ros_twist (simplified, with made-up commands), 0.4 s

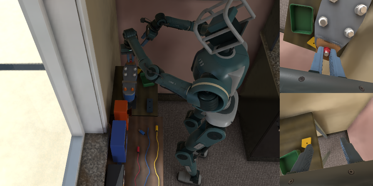R 527 -284 184, 49 14 -86, 28 -96 0, 60. L 547 -96 189, 0 -1 -100, 90 43 0, 14. Base. Camera 91 1076 1529, 19 -57 -80, -95 -31 -1

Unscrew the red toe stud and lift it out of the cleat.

right_twist: {linear: {x: 0.000, y: 0.000, z: 0.000}, angular: {x: 0.00, y: 0.00, z: 0.00}}
right_gripper: {position: 0.060}
left_twist: {linear: {x: -0.001, y: 0.000, z: 0.000}, angular: {x: 0.01, y: 0.01, z: 0.13}}
left_gripper: {position: 0.026}
cmd_vel: {linear: {x: 0.000, y: 0.000}, angular: {z: 0.000}}
